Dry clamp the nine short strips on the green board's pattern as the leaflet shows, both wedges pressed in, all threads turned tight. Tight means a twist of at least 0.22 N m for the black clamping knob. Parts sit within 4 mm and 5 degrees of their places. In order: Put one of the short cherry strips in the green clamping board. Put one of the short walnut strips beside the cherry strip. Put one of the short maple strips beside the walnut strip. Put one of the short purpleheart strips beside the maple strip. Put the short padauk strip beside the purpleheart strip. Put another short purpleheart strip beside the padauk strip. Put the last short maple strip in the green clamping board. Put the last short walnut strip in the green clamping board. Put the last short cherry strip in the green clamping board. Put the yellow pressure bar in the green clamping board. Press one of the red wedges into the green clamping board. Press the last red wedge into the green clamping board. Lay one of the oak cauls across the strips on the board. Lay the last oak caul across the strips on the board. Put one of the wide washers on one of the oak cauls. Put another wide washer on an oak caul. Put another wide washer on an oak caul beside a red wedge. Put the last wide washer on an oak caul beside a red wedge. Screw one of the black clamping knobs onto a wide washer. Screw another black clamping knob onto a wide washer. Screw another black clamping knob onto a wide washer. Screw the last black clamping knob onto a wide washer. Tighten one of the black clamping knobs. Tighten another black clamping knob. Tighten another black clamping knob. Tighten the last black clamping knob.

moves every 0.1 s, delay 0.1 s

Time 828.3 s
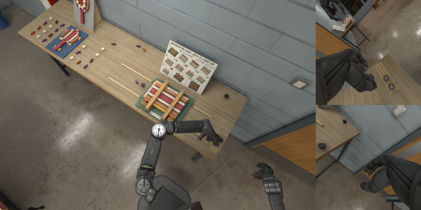C566 R654780270500600499557501582027t512520604i520559605m505559605r492534556l482533550e649754178 L598807316500600500418500557013t514479590i514442591m505463563r492466556l482467550e506762322

hold
hold
hold
hold
L500516499
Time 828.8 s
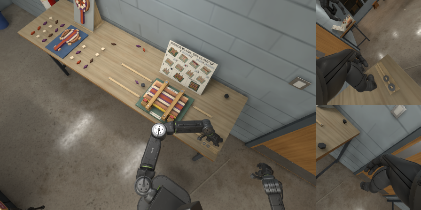C566 R654780270500600499557501582027t512520604i520559605m505559605r492534556l482533550e649754177 L598807316500600500418500557013t514479590i514442591m505463563r492466556l482467550e507762322

L501532498
L503544497
L503544497
L501531498
hold
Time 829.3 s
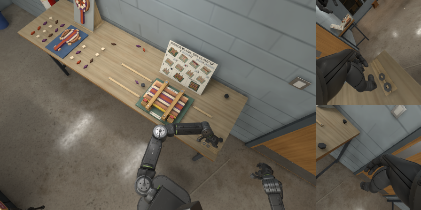C566 R654780270500600499557501582027t512520604i520559605m505559605r492534556l482533550e649754177 L599822315499600499418500557013t514479590i514442591m505463563r492466556l482467550e509771320

L498504499
hold
hold
L499511500
L500522500501500499500e505508497
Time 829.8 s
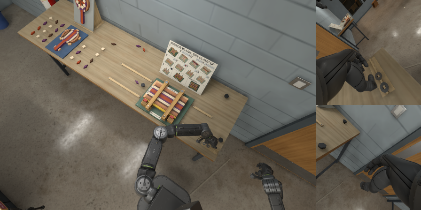C566 R654780270500600499557501582027t512520604i520559605m505559605r492534556l482533550e649754177 L599824315500600500418500557013t514479590i514442591m505463563r492466556l482467550e509771320

L500527499
L499525499
L498519499
L498513499
L498507500
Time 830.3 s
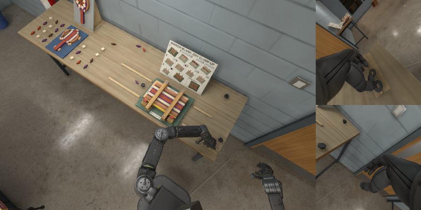C566 R654780270500600499557501582027t512520604i520559605m505559605r492534556l482533550e649754177 L600834315500600500418500557014t514479590i514442591m505463563r492466556l482467550e510775319

L499503500
hold
hold
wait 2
L499500499
L499502499
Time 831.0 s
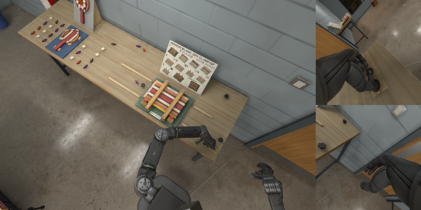C566 R654780270500600499557501582027t512520604i520559605m505559605r492534556l482533550e649754177 L600836315500600501418500557014t514479590i514442591m505463563r492466556l482467550e510777318

L499504499
hold
hold
Lt500496501i500504501
L498500500
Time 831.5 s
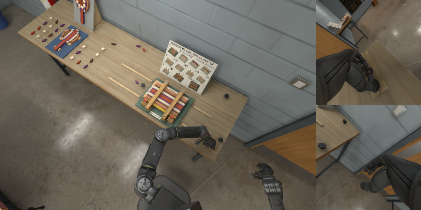C566 R654780270500600500557501582027t512520604i520559605m505559605r492534556l482533550e649754177 L600837315501600501418500557013t514479590i514443591m505463563r492466556l482467550e510777318

Li500504501
Lt500501500i500501500
L498501500t500499499i500503499m500500498r500500498l500500499
Lm500500497l500500498
Lt500498499r500500497
L498500500m500500497l501499498
Lt501497499r500500498
Lm500500498r500499498
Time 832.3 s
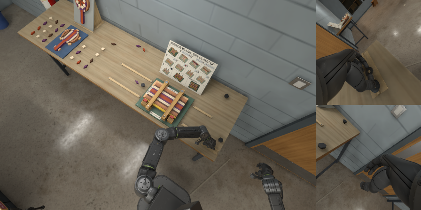C566 R654780270500600499557501582027t512520604i520559605m505559605r492534556l482533550e649754177 L600837315501600501418500557010t514477590i514445591m505463559r492466553l482467547e510777318

hold
hold
L499496500
L499491499
L498477500
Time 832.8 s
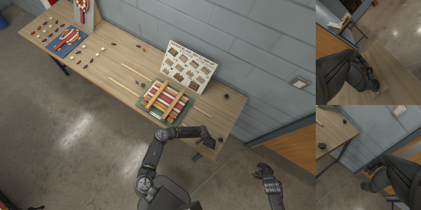C566 R654780270500600499557501582027t512520604i520559605m505559605r492534556l482533550e649754177 L600836315500600501418500557010t515477590i514445592m505463557r492465551l483466547e510777318

L496464501
L485460508500495500500t500497499i501504499l500500499
L472463517499490500500
L458474526499485500500e454481513
L450482531499483500500
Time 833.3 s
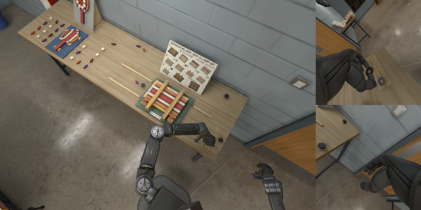C566 R654780270499600500557501582027t512520604i520559605m505559605r492534556l482533550e649754177 L592821320501600501413500549010t515477591i515445592m505463557r492465551l482466546e500769323

L446488534500481500500
L445489534500481500500
L445490534500480501500
L446490534499480501500
L446490535499480501500e453489493
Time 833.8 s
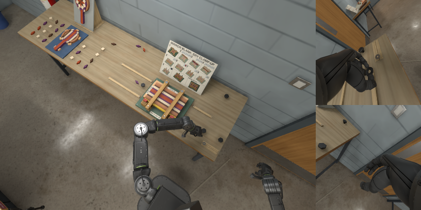C566 R654780270500600499557501582027t512520604i520559605m505559605r492534556l482533550e649754177 L571817333501600501403500524010t515477591i515445592m505463557r492465551l482466546e479765324

L446490535499481500500e456489491
L445490534500481500500
L445490534500481500500
L446489534500480501500
L446490534500480501500
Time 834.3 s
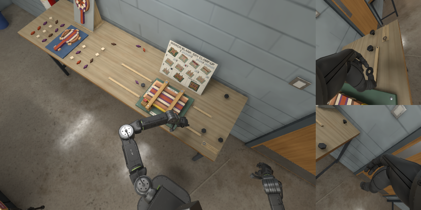C566 R653780270500600499557501582027t512520604i520559605m505559605r492534556l482533550e649754177 L546812350501600500400501492010t515477591i515445592m505463557r492465551l482466546e455761319

L447490534500480501500
L446490534500480500500
L446490534500481500500
L449490532500482500500
L464493522500487501500
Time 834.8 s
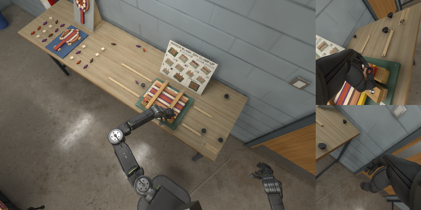C566 R653780270500600499557501582027t512520604i520559605m505559605r492534556l482533550e649754177 L525809364501600500406501466010t515477591i515445592m505463557r492465551l482466546e445759313

L481496511
hold
hold
hold
hold
hold
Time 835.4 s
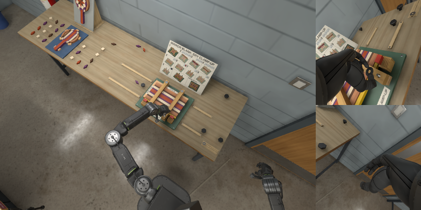C566 R653780270500600499557501582027t512520604i520559605m505559605r492534556l482533550e649754177 L518807368500600500409500458010t515477591i515445592m505463557r492465551l482466546e441758311

L501499498t499498500i500504498
hold
hold
hold
hold
L500513499
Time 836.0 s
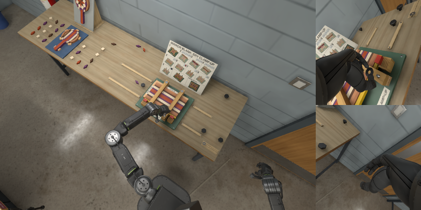C566 R653780270500600499557501582027t512520604i520559605m505559605r492534556l482533550e649754177 L518807368500600500409500458010t514478591i515446591m505463557r492465551l482466546e441758311

L500524498501499499500e501502501
L500525498
L499516499t501496498i501502499
L499507499
hold
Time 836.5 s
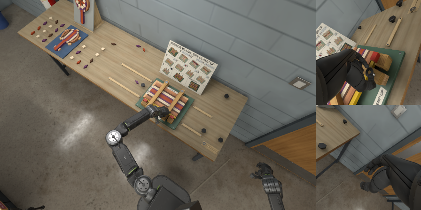C566 R653780270500600499557501582027t512520604i520559605m505559605r492534556l482533550e649754177 L518815368500600500410501457010t514477591i515446592m505463557r492465551l482466546e442759311

hold
hold
L499501499
L499502499
L499503499
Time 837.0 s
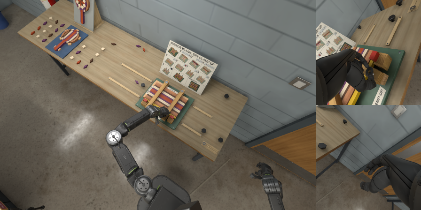C566 R653780270500600499557501582027t512520604i520559605m505559605r492534556l482533550e649754177 L518816368500600501410501457010t514477591i515445592m505463557r492465551l482466546e442759311

L499504499
hold
hold
hold
hold
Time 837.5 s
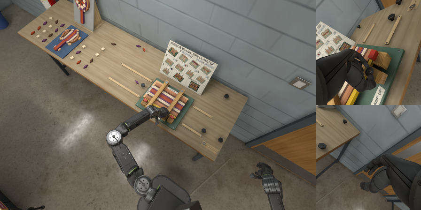C566 R653780270500600499557501582027t512520604i520559605m505559605r492534556l482533550e649754177 L518817368500600500410501457010t514477591i515445592m505463557r492465551l482466546e442760311

L500501499
L500503499t500498499
L499503499t500499500i500501500
Lt500501500i500499500
Lt500502500i500498500
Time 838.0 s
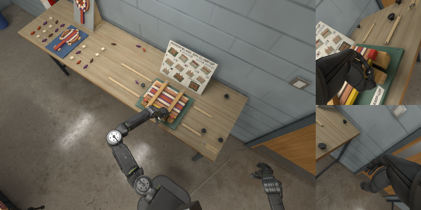C566 R653780270500600499557501582027t512520604i520559605m505559605r492534556l482533550e649754177 L518818368501600500410501457010t514477591i515445592m505463557r492465551l482466546e442760311

Lt500503500i500497500
Lt499503500i499496500m500500502r500500502l500500501
Lm500500503r500501502l500500502
L500500499t500501500m500500504r500501503l500500502
hold
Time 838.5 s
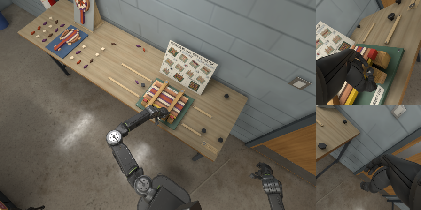C566 R653780270500600499557501582027t512520604i520559605m505559605r492534556l482533550e649754177 L518818368500600501410501457016t514481591i514441592m505464560r492466553l482466548e442760311

Ll500500501
Lm500500501r499500501l500500501
Ll500500501
Lr500500501
hold
L500497499l500501501
L500485499
L500471499
L501458498
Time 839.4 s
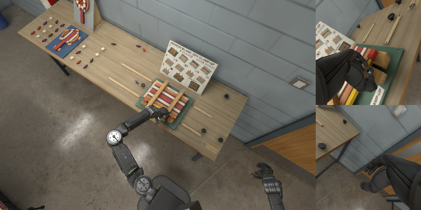C566 R653780270500600499557501582027t512520604i520559605m505559605r492534556l482533550e649754177 L518816368500600501410501457016t514481591i514441592m505464562r492467555l482467550e441759311

L505454495500502500500t500499500
L520464486500508500500t500497499i500503499m500500499r500500499l500500499
L536479476499515501500t500498500i500502500m500499500r500499500l501500500
L549494468499520501500t500498499i500502499m500500499
L554501464500522500500t500499500i500500501m500500501r500500501l500500501e529500518
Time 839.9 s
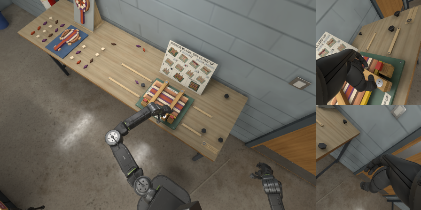C566 R653780270500600499557501582027t512520604i520559605m505559605r492534556l482533550e649754178 L526801363500600500406500467013t514479590i514443591m505463562r492466555l482467550e445757313

L556504463500522500500t500500501e532499518
L556504463500522499500t500501500
L555505463500522500500
L555505463500522500500
L555505463500523500500i500500499
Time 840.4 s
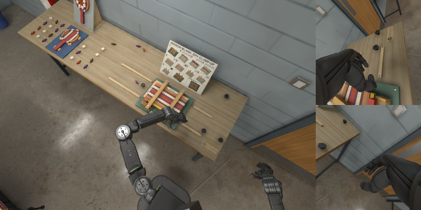C566 R653780270500600499557501582027t512520604i520559605m505559605r492534556l482533550e649754177 L550803348499600500400499500013t514479590i514442592m505463563r492466556l482467550e461758321

L555505463499523499500
L555505463499522499500e552505510
L555506463500522499500
L554507463500522500500
L553509464500522500500
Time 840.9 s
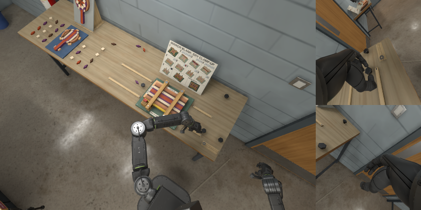C566 R654780270500600499557501582027t512520604i520559605m505559605r492534556l482533550e649754177 L572806333499600500405500530013t514479590i514442591m505463563r492466556l482467550e479760325

L547519468500519499500
L538530474500516499500
L525542482500510499500e533521492
L513545490501506499500
L504534496
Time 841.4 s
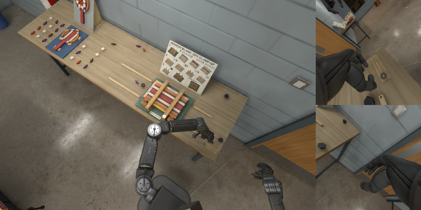C566 R654780270500600499557501582027t512520604i520559605m505559605r492534556l482533550e649754177 L593818320499600499417500556013t514479590i514442591m505463563r492466556l482467550e503768322

L499518499
hold
hold
hold
hold
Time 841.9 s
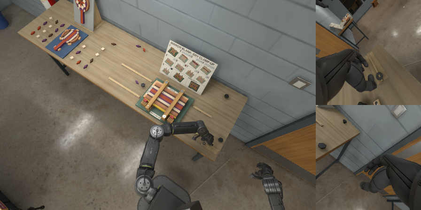C566 R654780270500600499557501582027t512520604i520559605m505559605r492534556l482533550e649754177 L593824320500600500418500557013t514479590i514442591m505463563r492466556l482467550e503771322

hold
L498499500
hold
L498499500
L498499500
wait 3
L498511498
L497522497499500500500
L497527498
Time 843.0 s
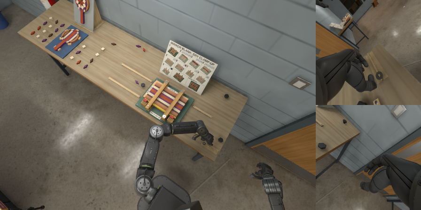C566 R654780270500600499557501582027t512520604i520559605m505559605r492534556l482533550e649754177 L593826320500600500418500557013t514479590i514442591m505463563r492466556l482467550e503773321

L498525499
L499518499
L499513499
L499507499
hold
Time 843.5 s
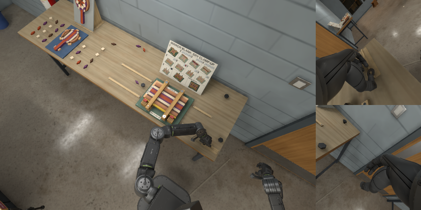C566 R654780270500600499557501582027t512520604i520559605m505559605r492534556l482533550e649754177 L593835319500600499418500557013t514479590i514442591m505463563r492466556l482467550e504777320

hold
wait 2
L499500500
hold
L499501500
L499502500
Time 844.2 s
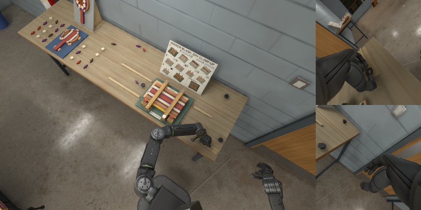C566 R654780270500600499557501582027t512520604i520559605m505559605r492534556l482533550e649754177 L593836319500600499417500557013t514479590i514442591m505463563r492466556l482467550e504777320

L499501500
Lt500498500i500502500
L499499500t500495501i500504501
hold
Lt500497500i500504500
